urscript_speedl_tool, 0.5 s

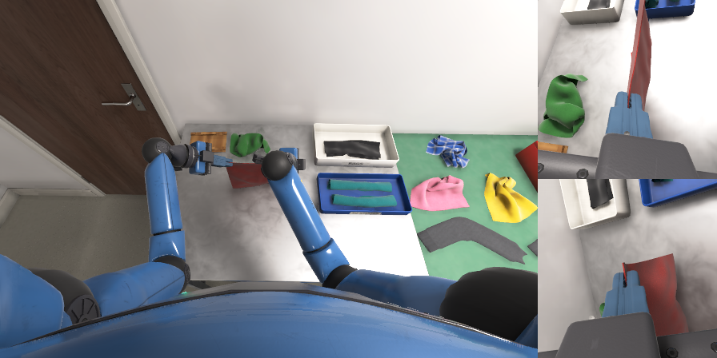R 89 663 440, 31 78 55, 0 57 -82, 2. L -137 664 442, 72 64 27, 0 38 -93, 2. Base. Head 0 60. Camera 896, 0 87 50, 100 0 0

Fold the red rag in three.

speedl(in_tool([0.000, 0.108, 0.001, 0.02, -0.01, 0.01]), a=5) # right
rq_move(255) # right
speedl(in_tool([-0.019, 0.107, 0.020, 0.04, 0.00, 0.03]), a=5) # left
rq_move(255) # left
set_base([0.000, 0.000, 0.000])
set_head([0.00, 0.00])
